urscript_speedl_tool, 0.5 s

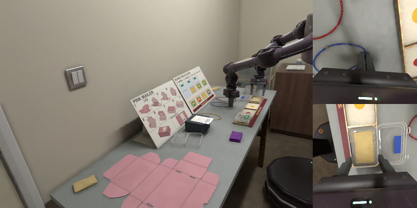R 725 555 1423, -13 97 -18, -80 0 61, 71. L 493 593 1342, 0 100 0, 46 0 -89, 3. Base. Camera 605, -4 36 93, 99 11 0

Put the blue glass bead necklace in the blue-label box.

speedl(in_tool([-0.046, 0.050, -0.132, -0.03, 0.22, -0.12]), a=5) # right
rq_move(20) # right
speedl(in_tool([-0.002, -0.010, -0.056, 0.00, 0.01, 0.01]), a=5) # left
rq_move(255) # left
set_base([0.000, 0.000, 0.000])
